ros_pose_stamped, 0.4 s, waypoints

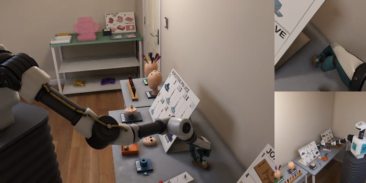R 407 -692 32, 0 0 -100, 71 -70 0, 3, tips 15 33 124, 16 59 125, 6 43 73, -10 40 65, -21 39 58. Base. Camera -492 -878 778, 80 42 -42, 45 -89 -4
pose: {position: {x: 0.4070, y: -0.6923, z: 0.0322}, orientation: {x: 0.922, y: 0.388, z: 0.000, w: 0.000}}
gripper: {position: 0.0030}
thumb: {thumb_x: 0.0152, thumb_y: 0.0331, thumb_z: 0.1242}
index: {index_x: 0.0159, index_y: 0.0589, index_z: 0.1254}
middle: {middle_x: 0.0061, middle_y: 0.0434, middle_z: 0.0728}
ring: {ring_x: -0.0098, ring_y: 0.0402, ring_z: 0.0645}
little: {little_x: -0.0213, little_y: 0.0391, little_z: 0.0581}
base: {forward: 0.0000, left: 0.0000, turn_left: 0.000}

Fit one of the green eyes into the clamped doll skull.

pose: {position: {x: 0.4069, y: -0.6923, z: 0.0539}, orientation: {x: 0.922, y: 0.388, z: 0.000, w: 0.000}}
gripper: {position: 0.0001}
thumb: {thumb_x: 0.0162, thumb_y: 0.0482, thumb_z: 0.1192}
index: {index_x: 0.0177, index_y: 0.0446, index_z: 0.1202}
middle: {middle_x: 0.0062, middle_y: 0.0435, middle_z: 0.0688}
ring: {ring_x: -0.0097, ring_y: 0.0401, ring_z: 0.0605}
little: {little_x: -0.0206, little_y: 0.0397, little_z: 0.0542}
base: {forward: 0.0002, left: 0.0001, turn_left: 0.000}
